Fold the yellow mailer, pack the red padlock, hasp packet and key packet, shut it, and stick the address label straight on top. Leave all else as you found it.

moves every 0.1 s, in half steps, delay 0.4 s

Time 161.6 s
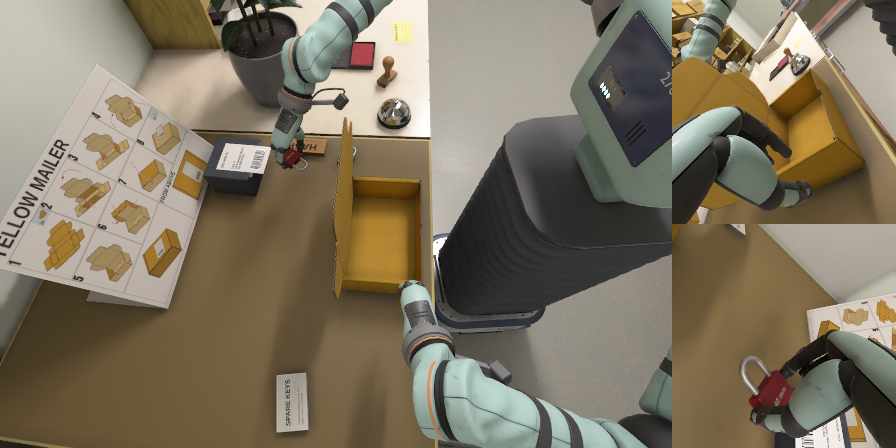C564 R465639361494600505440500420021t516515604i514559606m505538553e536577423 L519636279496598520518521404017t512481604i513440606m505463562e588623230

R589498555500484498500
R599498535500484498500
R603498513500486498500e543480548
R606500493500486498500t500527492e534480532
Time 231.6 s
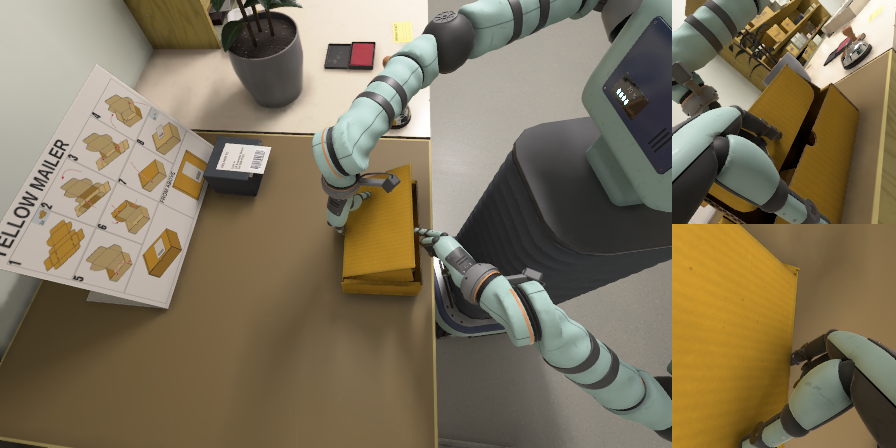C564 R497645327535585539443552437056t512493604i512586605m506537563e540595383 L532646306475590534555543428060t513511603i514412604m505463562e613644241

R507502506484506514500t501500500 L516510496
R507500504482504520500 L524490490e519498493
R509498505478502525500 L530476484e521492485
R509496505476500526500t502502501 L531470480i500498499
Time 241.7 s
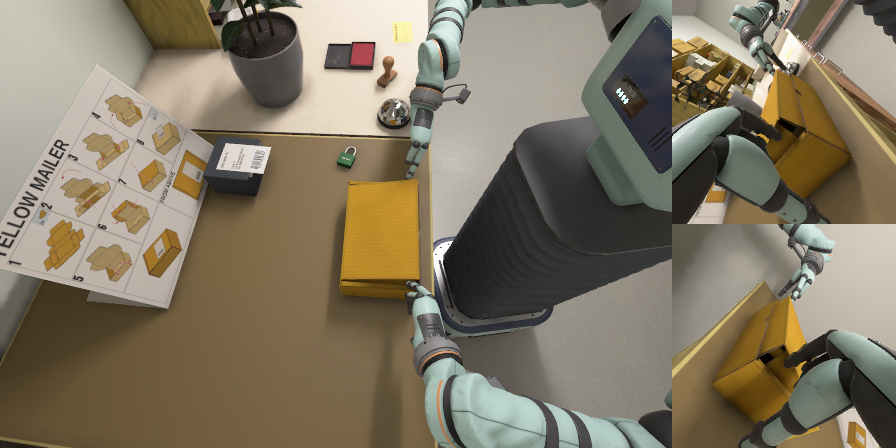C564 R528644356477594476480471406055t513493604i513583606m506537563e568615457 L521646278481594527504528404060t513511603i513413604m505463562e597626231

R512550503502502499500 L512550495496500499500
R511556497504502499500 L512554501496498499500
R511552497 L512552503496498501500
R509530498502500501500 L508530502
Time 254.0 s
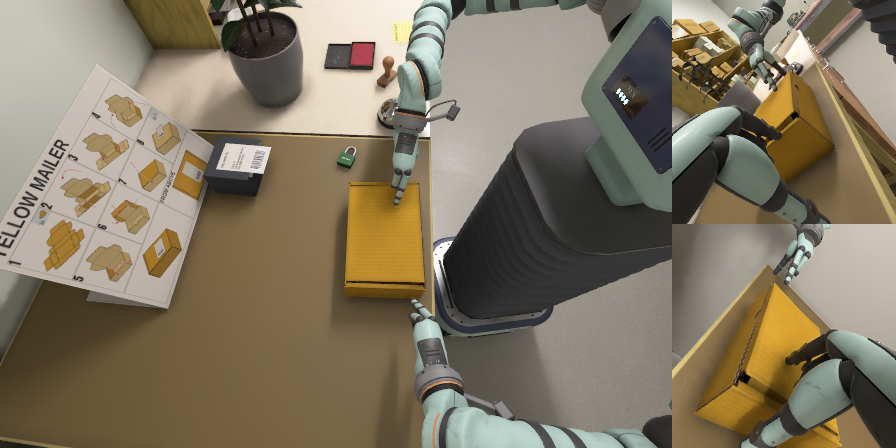C564 R522648345496599486469486406056t513493604i513586605m506537563e553610443 L524649271495595531514531406060t513511603i513412604m505463562e597625230

R501494502t500504500i501498500
R501470504495506503500t500509500i501492500
R496444505491514504500t500513500i500488500
R487442509490522505500t500512500i500489500
R473454513491528510500t500503500i500498500
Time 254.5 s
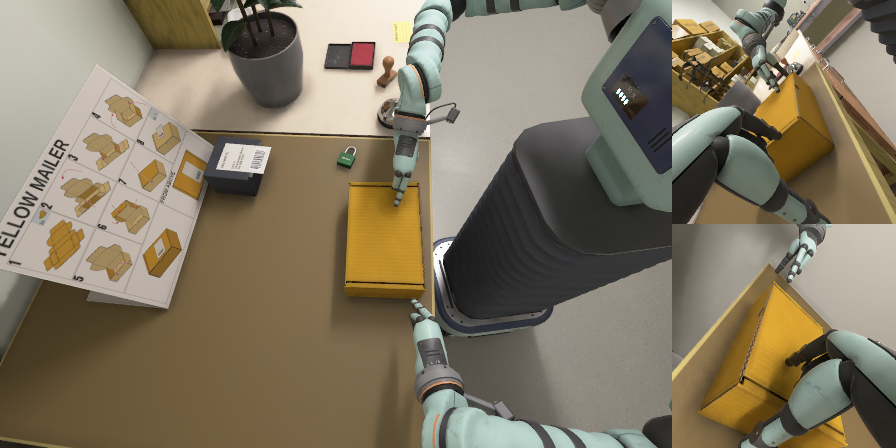C564 R523649345496599486469486406056t513493604i512585605m506537563e553611443 L524649271495595531514531406060t513511603i513412604m505463562e597625230

R465470515493532510500t500507500i500493500m500500498
R460484516493534509500t500503500i500496500m499500500
R458488515493534510500t500504500
R458488515495534511500t500499500m500500501
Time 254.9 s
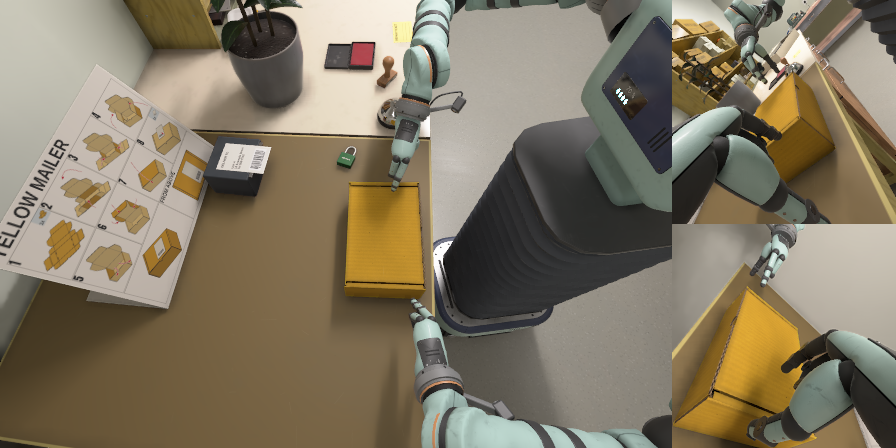C564 R520639346490598481458479412036t513506605i513572605m506537563e554608445 L524649271495595531514531406060t513511603i513412604m505463562e597625230

R458488515495534511500t500501500
R458488517495534511500
R458488515495534509500
R460488516497534510500
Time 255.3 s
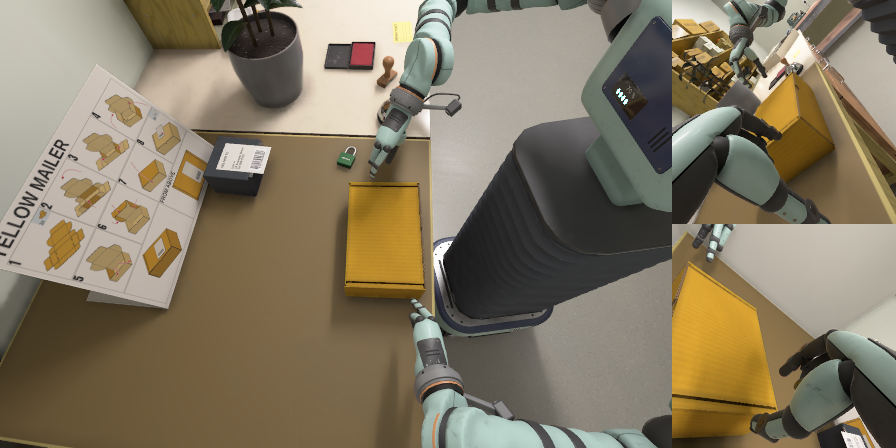C564 R510636349478596480439471426030t513510605i513568605m505537562e555611445 L524649271495595531514531406060t513511603i513412604m505463562e597625230

R458488515497534512500
R458490515495534511500
R459488513495534511500
R458488515495534509500
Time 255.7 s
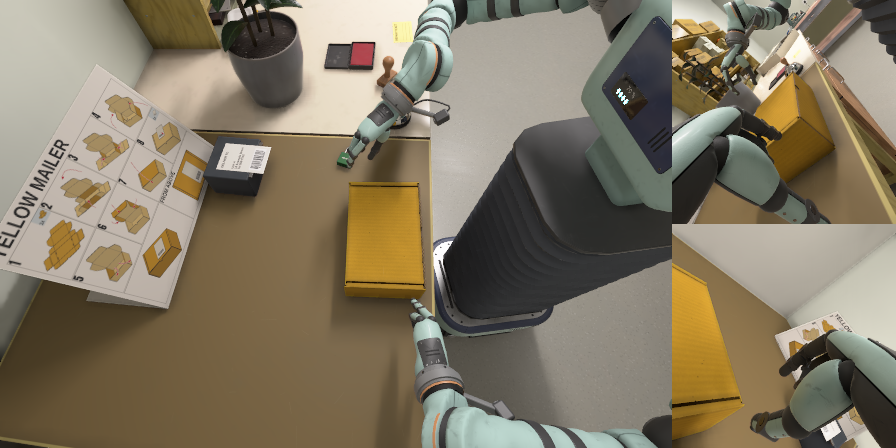C564 R500634352468593484425464445030t513510605i513568605m505537563e556616442 L524649271495595531514531406060t513511603i513412604m505463562e597625230

R458488515495534509500
R459488513495534511500
R457490513497534512500
R454492514497534512500
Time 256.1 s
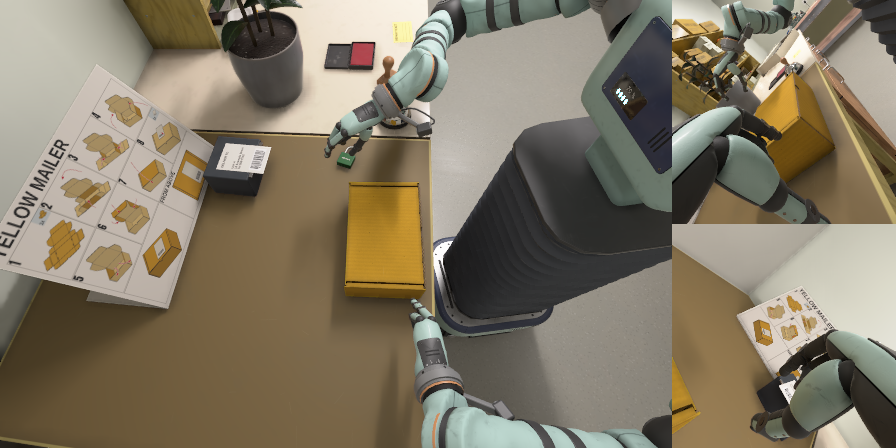C564 R490631356457590490416457467030t513510605i513568605m505537563e555620436 L524649271495595531514531406060t513511603i513412604m505463562e597625230

R448496516496532513500t500499500
R439504518496532513500
R429522517498526516500e483490464
R420538517499518518500e482482470
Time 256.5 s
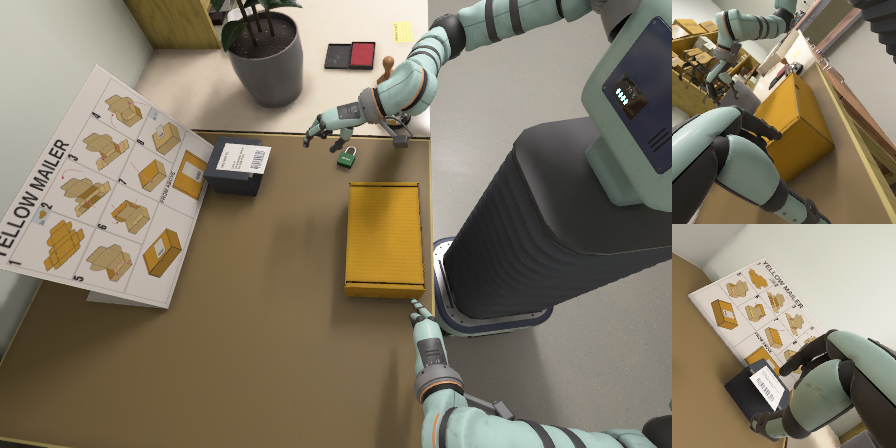C564 R480630359450586499414450491030t513510605i513568605m505537563e553624428 L524649271495595531514531406060t513511603i513412604m505463562e597625230

R418550516501508519500e483484472
R427552515501502517500e485486471
R458532509501498511500
R488508505501498504500
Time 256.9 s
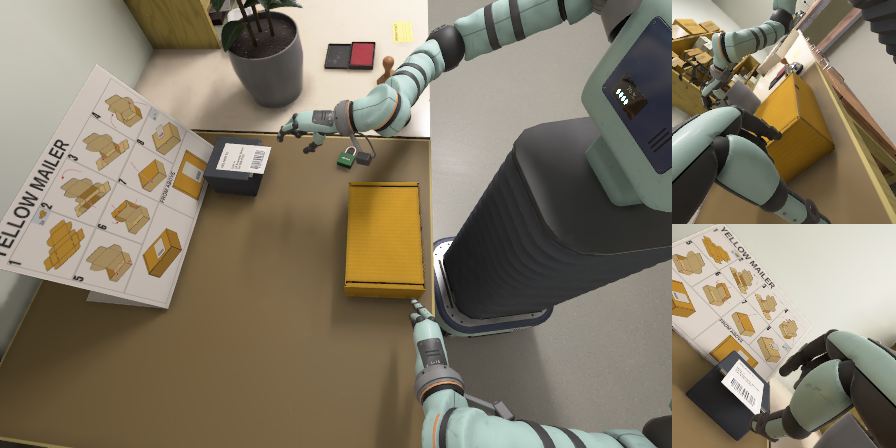C564 R465633363441581508420441510030t513510605i513568605m505537563e551625419 L524649271495595531514531406060t513511603i513412604m505463562e597625230

R501498502
hold
R499502502t500503500i500497500
R486520504t500505500i500495500
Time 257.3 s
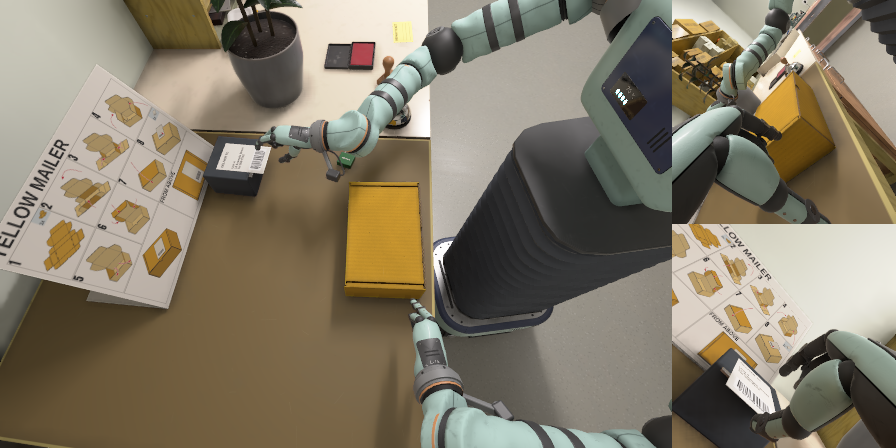C564 R451642365434574510426433512030t513510605i513568605m505537563e548622414 L524649271495595531514531406060t513511603i513412604m505463562e597625230

R473538507t500505500i500495500
R471532506t500505500i500495500
R473518507t500504500i500495500
R480504505t500504500i500495500
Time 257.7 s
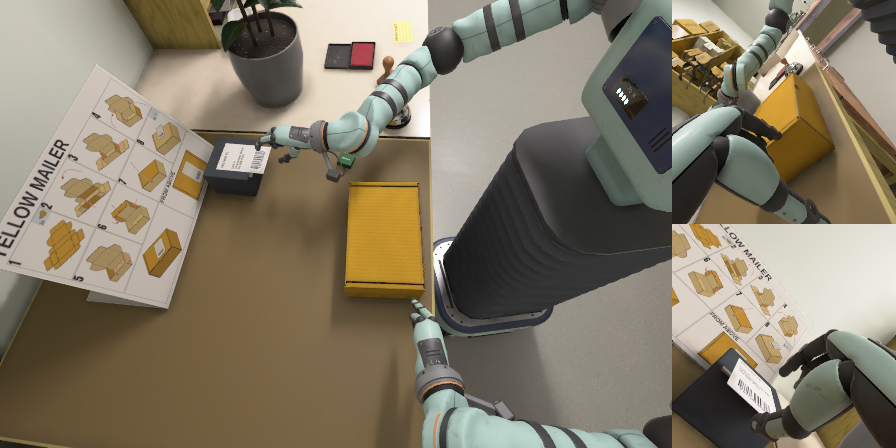C564 R451643365434574510427433512028t513511605i513567605m505537563e548622414 L524649271495595531514531406060t513511603i513412604m505463562e598625230

R490496505t500504500i500495500
R499492504t500504500i500494500
R503490503t500505500i500494500
R506490502t500505500i500494500
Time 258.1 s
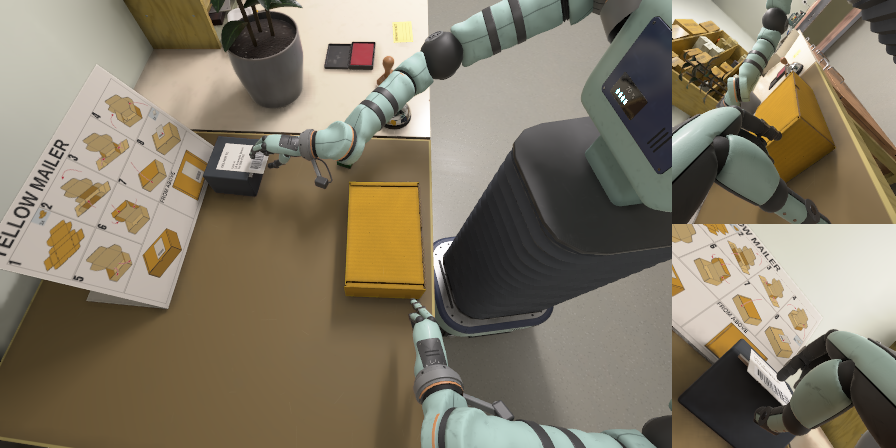C564 R444649366434574510427433512020t513517605i513561606m505537563e547621408 L524649271495595531514531406060t513511603i513412604m505463562e597625230

R508490502t499505500i500494500
R506490502t499505500i500494500
R506490502t500505500i501494500
R506488502t500505500i501494500
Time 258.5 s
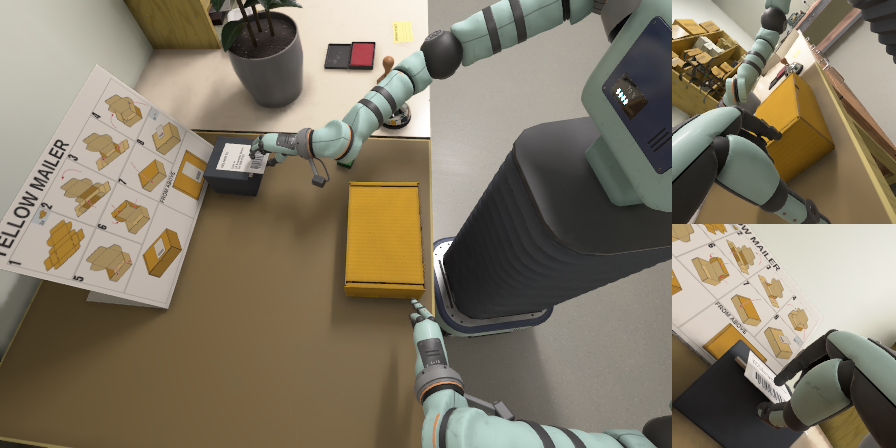C564 R443648366434574510427433511011t513521605i513554606m505537563e546620407 L524649271495595531514531406060t513511603i513412604m505463562e598625230

R506490502t500505500i501494499
R506492502t500505500
R506494502t500506500i500498500
R506496502t500503499i500496499
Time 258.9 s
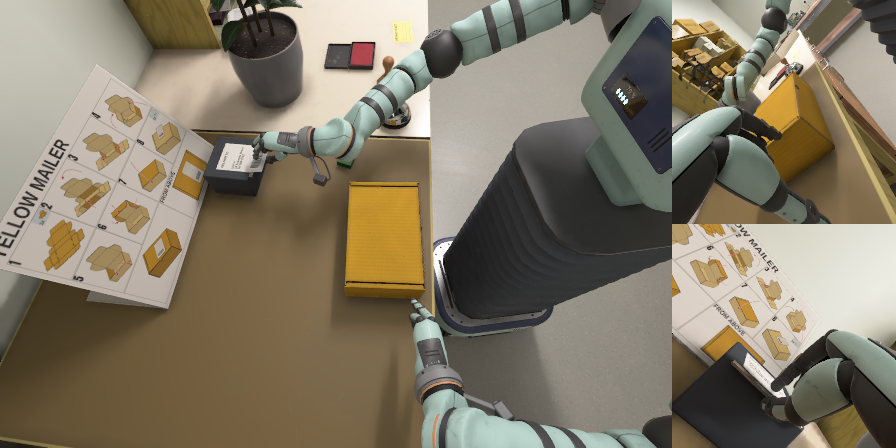C564 R444647366434574510427433511002t513527605i514547606m505537563e546620409 L524649271495595531514531406060t513511603i513412604m505463562e598625230

Rt501505498i502490497m500500498
R504496501t501509496i502486495m500500497
hold
Ri502488495m500500497
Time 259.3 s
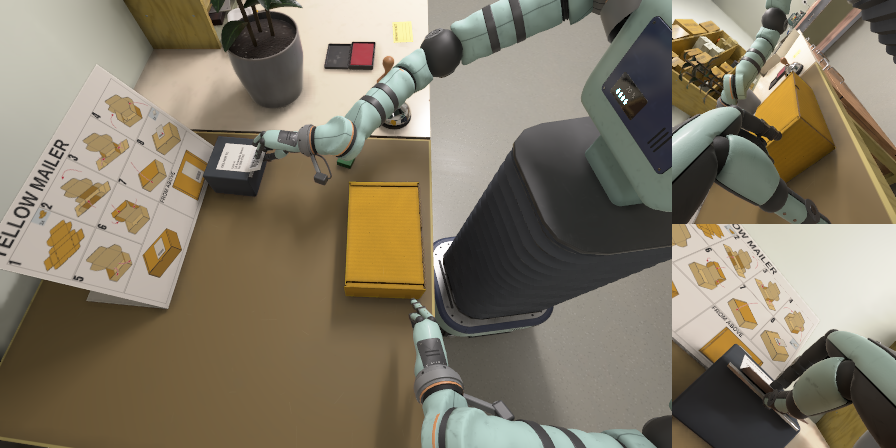C564 R445646366434574510427433512000t513532605i514545606m505537563e546620409 L524649271495595531514531406060t513511603i513412604m505463562e598625230

Ri502489496
Rm500500497
hold
Rm500500497
